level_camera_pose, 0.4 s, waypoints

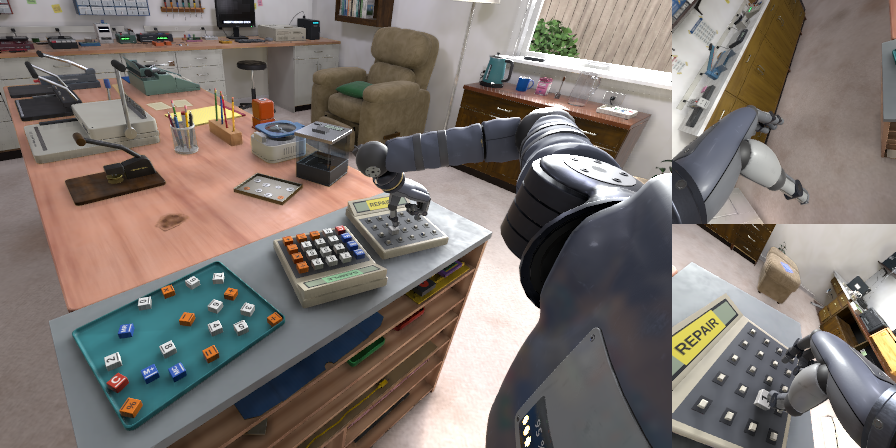R 204 468 755, 11 99 5, 91 -12 40, 30, tips 15 16 124, 15 78 125, 6 43 73, -10 39 64, -22 40 58. L -258 240 -26, 0 100 0, 98 0 -19, 96, tips 15 12 123, 21 -106 124, 4 -106 125, -13 -107 122, -28 -104 102. Base. Camera 534, 3 55 84, 100 -6 0
R551617439511599505591488540030t500500500i500500500m500500500r500500500l500500500 L436560244500600500598500481096t500500500i500500500m500500500r500500500l500500500 B500500500

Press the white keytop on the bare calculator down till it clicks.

R551623439511599505591488540030r500501502l500500501
